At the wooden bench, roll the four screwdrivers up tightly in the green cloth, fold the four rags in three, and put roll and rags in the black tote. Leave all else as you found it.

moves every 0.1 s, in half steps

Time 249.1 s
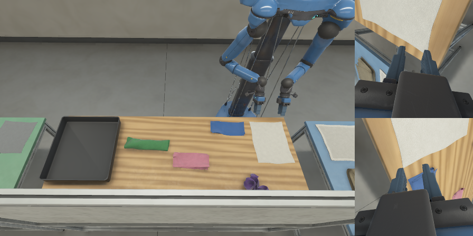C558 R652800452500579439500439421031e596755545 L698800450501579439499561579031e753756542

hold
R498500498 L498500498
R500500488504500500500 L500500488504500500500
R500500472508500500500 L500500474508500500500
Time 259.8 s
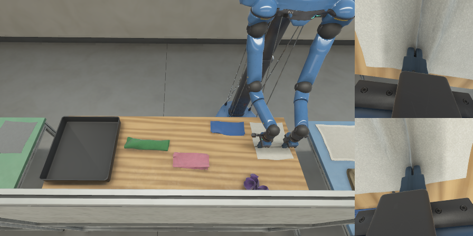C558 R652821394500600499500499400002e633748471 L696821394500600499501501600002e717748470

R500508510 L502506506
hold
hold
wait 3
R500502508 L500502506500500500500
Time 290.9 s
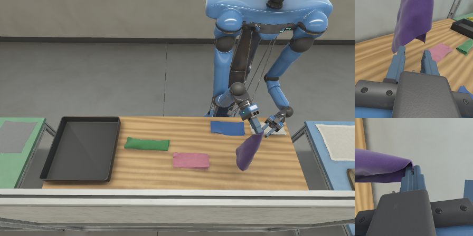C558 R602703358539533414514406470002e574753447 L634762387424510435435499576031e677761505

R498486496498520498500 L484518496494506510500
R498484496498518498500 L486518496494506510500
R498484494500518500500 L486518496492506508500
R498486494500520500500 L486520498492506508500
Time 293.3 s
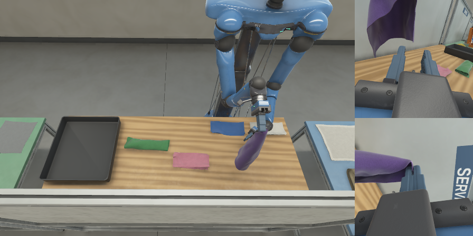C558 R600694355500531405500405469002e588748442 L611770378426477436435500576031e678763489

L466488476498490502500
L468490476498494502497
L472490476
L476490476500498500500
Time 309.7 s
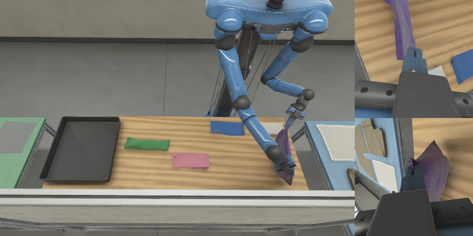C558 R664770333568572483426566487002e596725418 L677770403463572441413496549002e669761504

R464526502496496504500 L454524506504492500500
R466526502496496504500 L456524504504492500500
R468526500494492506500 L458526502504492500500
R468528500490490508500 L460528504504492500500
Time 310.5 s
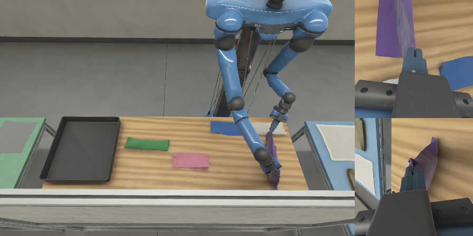C558 R650782334563576483423556469002e590730420 L659782405470576442408493538002e677758516

R468528500488488510500 L458528504504492500500
R468528500490488508500 L460528504504492500500
R468528502490488508500 L460528502504492500500
R470528502488488510500 L460526502504492500500
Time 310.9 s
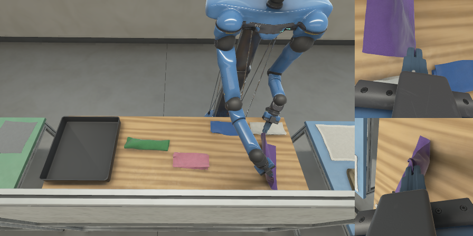C558 R643789334559579482423548457002e588732421 L650789405474577442406492532002e684758516

R468526500488490510500 L460526504504494500500
R468526500488490508500 L460526502504494500500
R468526502488488510500 L462526502504492500500
R470526502486484512500 L462526502504492500500
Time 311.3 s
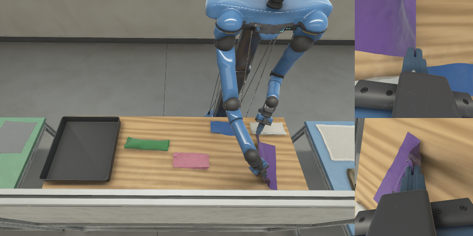C558 R636794334555581479424537446002e585735423 L641794406478579443404492526002e689759511

R468526502482480514500 L460528502506492502500
R468528502480480514500 L460528502506490502500
R468528500480482514500 L460526502504490500500
R468526500482480516500 L460526502504492500500
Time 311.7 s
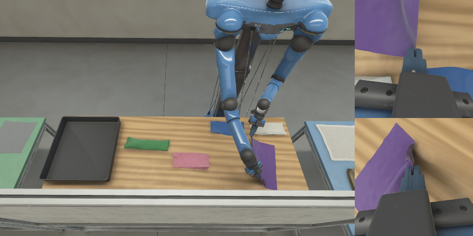C558 R629801335549583475430521431002e583738426 L632801406481581444402491519002e689760504

R468528502482480516500 L462528502506492500500
R468526502480480514500 L462526502506492500500
R468526502482480514500 L462524502504492500500
R470524500482482516500 L464524500504492500500
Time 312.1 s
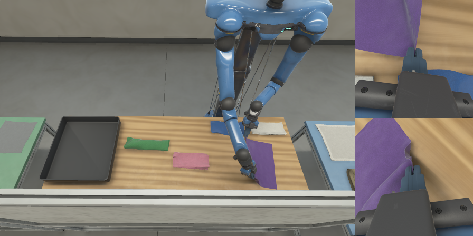C558 R622807335544585471441503419002e581741429 L624807406485583446401490513002e687761497

R472520500480482514500 L466522500506492500500
R472520502482482514500 L468520502506492500500
R474518500484482514500 L468518502504492500500
R476518500484484512500 L470516500502494500500
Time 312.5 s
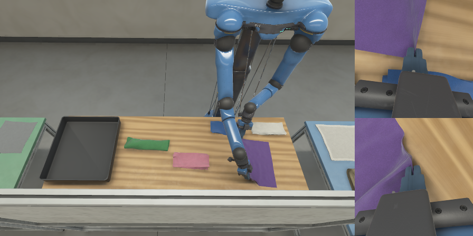C558 R616811335539585465453486413002e579744432 L617811406488585448401490507002e682762492

R476516500486486510500 L472516500502494500500
R476514500486488510500 L474514500502496500500
R476514502486486510500 L474514502504496500500
R478514502488486510500 L474512502504496502500
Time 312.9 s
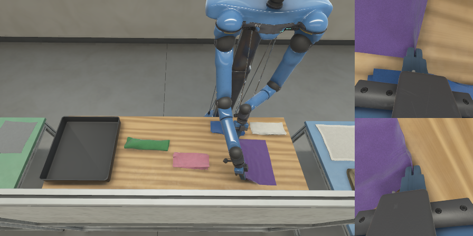C558 R611814335537584460464473411002e578746435 L611814406490586450401490503002e678763488

R480510500488488510500 L478510500502496502500
R486508500490490508500 L484506500502496500500
R492504500494494504500 L490504500
R496500500
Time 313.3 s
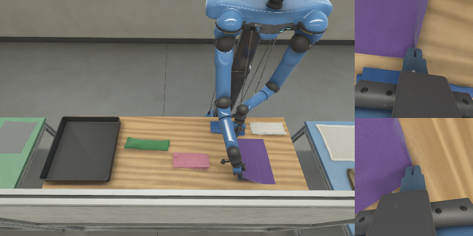C558 R608816335536583458471467410002e577747437 L607816406491586451401490501002e675762485

hold
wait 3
R500500500500500500512 L500500500500500500512
hold
hold
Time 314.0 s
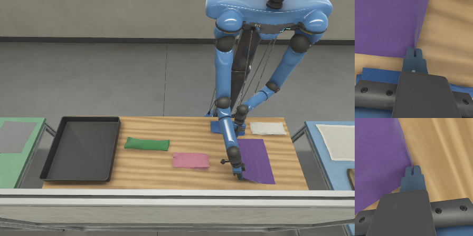C558 R608816335536583458471467410003e576747437 L608816406491586451401490501002e675763485

hold
hold
hold
R498498498 L496500502
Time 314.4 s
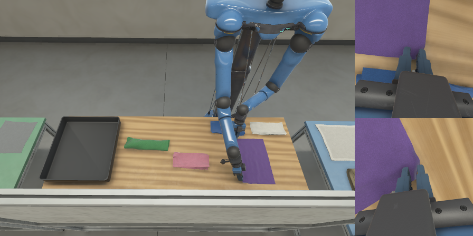C558 R608816335536583458471467410014e576747437 L607816406491586451401490501014e675763485

R496498492 L490500504500500504500
R494500484 L480498506500500508500
R490500476 L470498508500498510500
R490498474 L468498506500498514500
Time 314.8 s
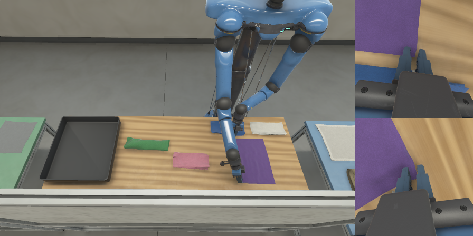C558 R606816331536583457471467410014e576745433 L602816407486586450401484500014e675762485

R490498478 L476498504498500516500
R492494486500498504503 L488494502500502510503
R496486496498496510500 L498484498502508504500
R498476502498494514507 L506472494502514500507
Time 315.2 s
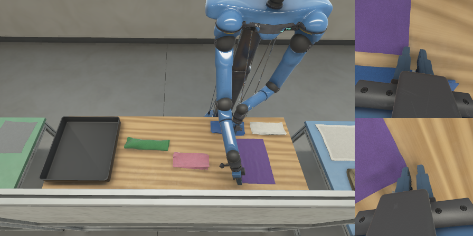C558 R605814328532585458474465410014e576742429 L600813407479585452403478504021e675762485

R498464504498492516500 L518458490502516496500
R500456504496490518511 L524454486502516494504
R500460506498490520500 L526458482502516492500
R500474506500494516500 L528470480502520492500
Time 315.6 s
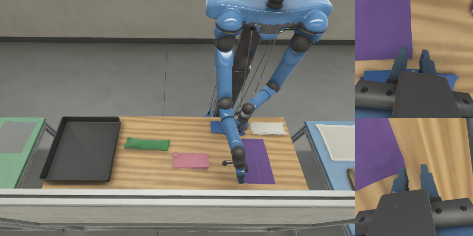C558 R604805329524588458486460409025e578744432 L605804404476587456403482516025e676763485

R500488506504498508500 L532484478504526490500
R502498510508498502503 L536496476504530488503
R504500512508500502500 L540498472504532488500
R504500516508500502500 L546498470504534486500
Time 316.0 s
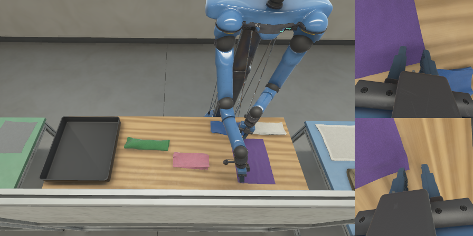C558 R605805332521590463487465407028e579744432 L614803398475590465408489538028e675762484

R506500520510500500500 L550498468504534486500
R508500520510500500504 L552500466504534486504
R508500520510500500500 L554500464504534486500
R508500522510500502500 L554498462504532488500
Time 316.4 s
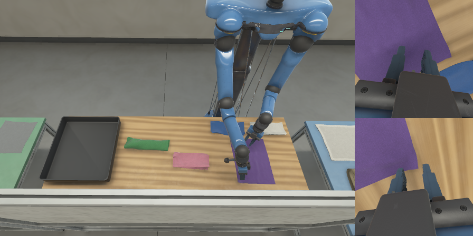C558 R606805336521593470487472405032e580744432 L625803390476593474420496560032e673762478

R510500524508500502500 L552498460504532488500
R510500526508500500503 L552500460506532486503
R508500524510502500500 L550500460506534486500
R508502524510500502500 L546498460504534486500
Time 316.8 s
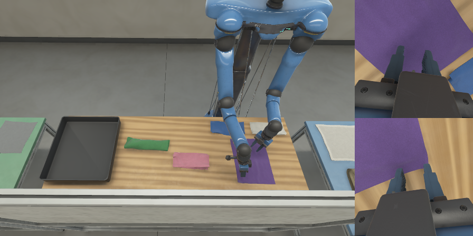C558 R609805341520595476487478403035e580745434 L637803381479596484438500578035e671760468

R508502524510498504500 L542498460504532486500
R508504524510498506500 L538502462504532486500
R508504522510496508500 L536506462504532488500
R508508522512494510500 L534510460504532488500
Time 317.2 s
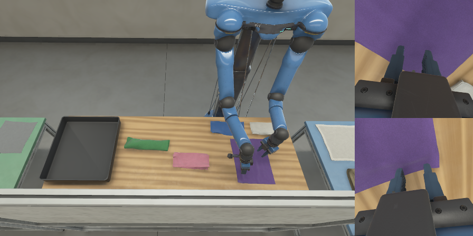C558 R610806347516597484490485402035e582745434 L645804373485599491459502591035e671757457

R506512522512494512500 L532516458504530488500
R506516524512494514500 L530520458504530488500
R508518524512494512500 L528522458502530488500
R508520526512494512500 L526526458502532488500
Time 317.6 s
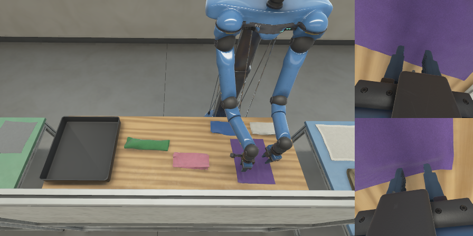C558 R612810352507600493496494400035e585743432 L651809363493600497482502598035e670752445

R508520526512492512500 L526528458504532488500
R506516522510494510500 L522522464504526488500
R504512514506496506500 L514514474502516492500
R502506508504498504500 L506508486500508496500
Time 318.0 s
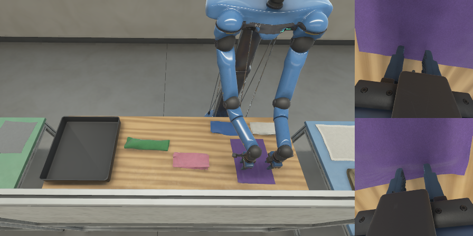C558 R613813356500600500500500400035e588741431 L655813356499600500499500600035e669746435

R500502504
R500498502 L500498500498502500500
hold
hold
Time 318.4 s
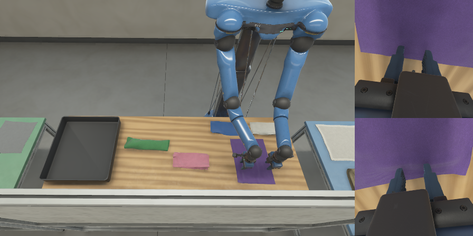C558 R613813356500600500500500400035e588741430 L656813356500600500500500600035e669746435

hold
R500506498 L500506498
R500514496 L500514496
R498520496498500500500 L498520494500498500500
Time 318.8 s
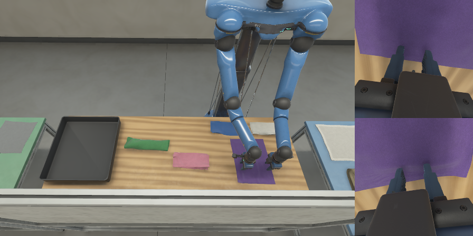C558 R613815355500600500500500400035e588740430 L656815355500600500500500600035e669745434

R498526494 L498526494
R498526496 L500526498
R500518498 L500520500
R500510500 L500510500
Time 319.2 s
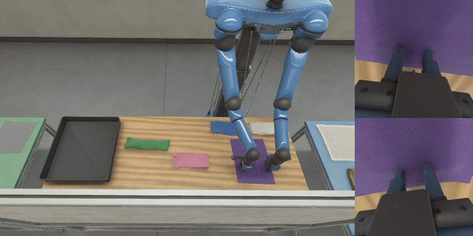C558 R613820355500600500500500400035e589738428 L655821355500600500499500600035e668743432

R500504502 L500504500
hold
hold
hold
hold
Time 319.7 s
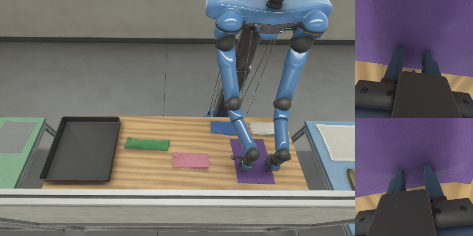C558 R613821355500600500500500400035e589738428 L655821355500600500499500600035e668743431

R500502500
R500504500 L500504500
R500504500
L500504502
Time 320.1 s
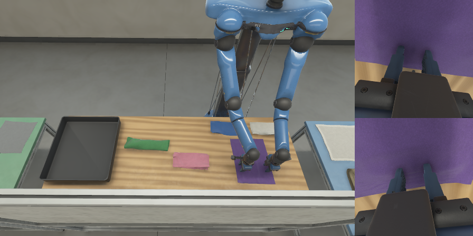C558 R613821355500600499500499400035e589737427 L655821355500600500499500600035e668743431

hold
R500506500 L500504500502500500500
hold
hold
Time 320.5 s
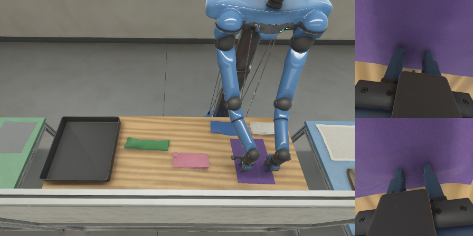C558 R613821355500600500500500400035e589737427 L655821355500600500499500600035e668743431

R500504500500500500496 L500504502500500500496
hold
R500506500500500500496
hold
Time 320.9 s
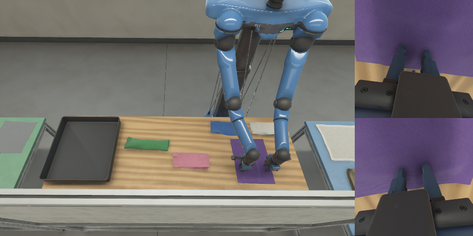C558 R613821355500600500500500400031e589737427 L655821355500600500499500600031e668743431

hold
R500504500
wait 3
R500506502
hold
R500504502
hold
R500506500
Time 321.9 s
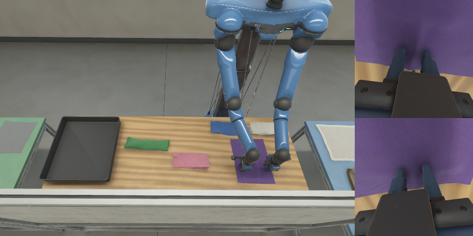C558 R613821355500600500500500400031e589737427 L655821355500600500499500600031e668743431

hold
L500504500
hold
R500504502
hold
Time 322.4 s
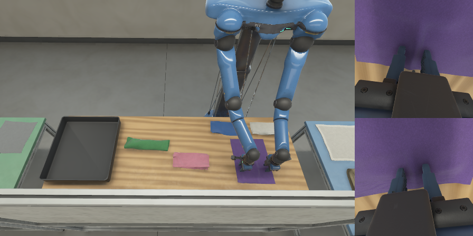C558 R613821355500600500500500400031e589737427 L655821355500600500499500600031e668743431

hold
R500506500
hold
hold
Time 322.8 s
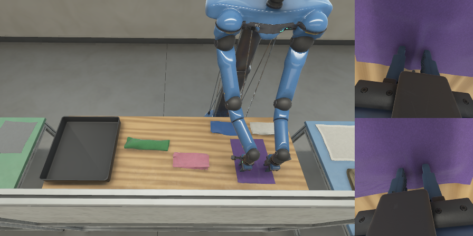C558 R613821355500600500500500400031e589737427 L655821355500600500499500600031e668743431

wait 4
R500504502
hold
R500506500
hold
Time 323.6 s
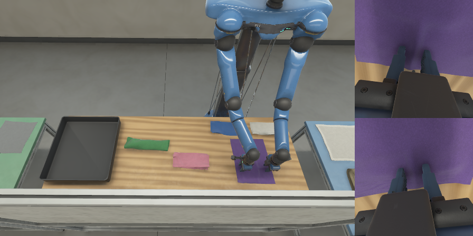C558 R613821355500600500500500400031e589737427 L655821355500600500499500600031e668743431

hold
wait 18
R500506502500500500494 L500506502500500500495
R500506504 L500504504
R500506508500500500490 L500504506502500500490
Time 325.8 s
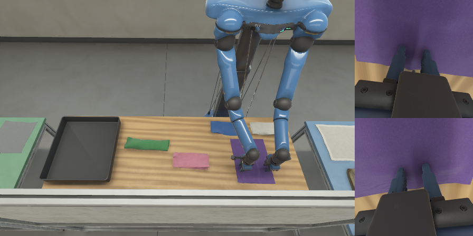C558 R613821355500600500500500400029e589737427 L655821355500600500499500600031e668743431

R500506510 L500504508
R500506508500500500494 L500504508500500500494
R500506508 L500504508
R498506508500500500495 L500504508500500500495
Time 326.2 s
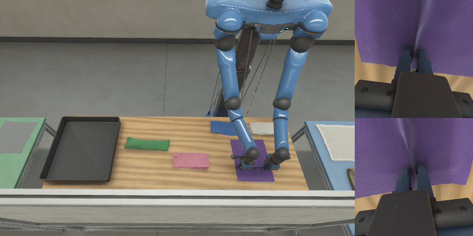C558 R613821356500600499500499400015e589739429 L655821356500600500499500600015e668744433

R498508508 L500504508
R498508508502500500497 L500504508502500500497
R498508510 L500504508
R498508510 L500504508500500500495
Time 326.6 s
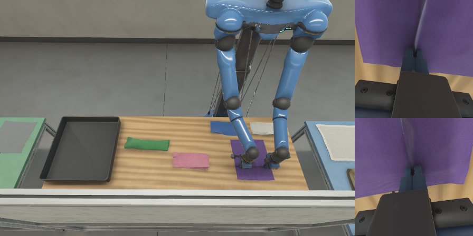C558 R613821357500600499500499400005e588740430 L655821357500600500499500600004e668745434

R500508510 L500506508
R500508512 L500506508
R498508512 L500506510502500500500
R498510510
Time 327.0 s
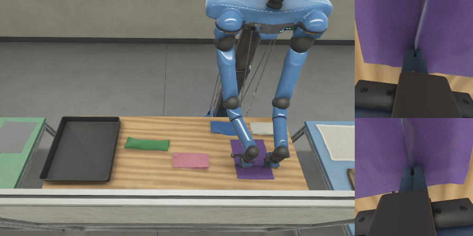C558 R613821359500600499500499400005e588742432 L655821359500600500500500600002e669747436

L500504506
R498508504
L500506502
hold
hold
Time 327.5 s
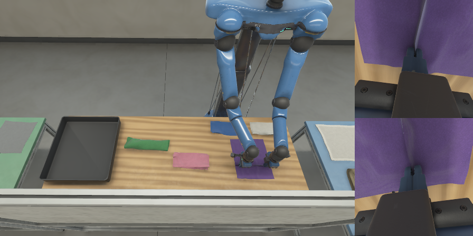C558 R613821359500600499500499400005e588742432 L655821359500600500500500600002e669747436

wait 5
R500500498500500500500
hold
R500502498500500500495
R500500500
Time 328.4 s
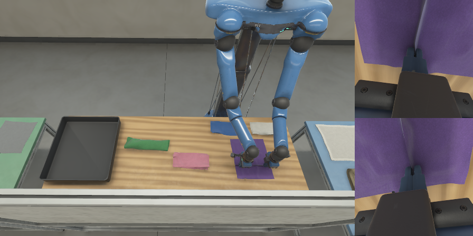C558 R613821359500600499500499400004e588742432 L655821359500600500500500600002e669747436

R500500500500500500506
hold
hold
hold
hold
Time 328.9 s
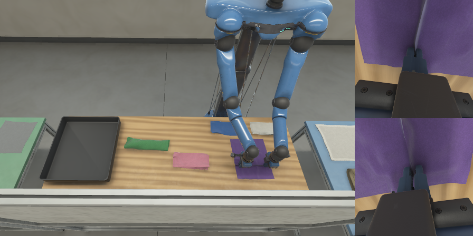C558 R613821359500600499500499400009e588742432 L655821359500600500500500600002e669747436

hold
R500502500500500500495
R500502500500500500495
R500500500500500500495
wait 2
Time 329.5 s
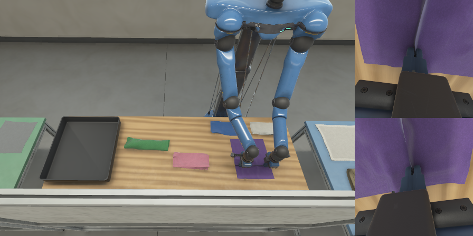C558 R613821359500600499500499400002e588742432 L655821359500600500500500600002e669747436

hold
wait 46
R500500504 L500502504498500500500
R498498510496502500500 L500496508496500500500
R498490518492502500500 L498484516492500500500
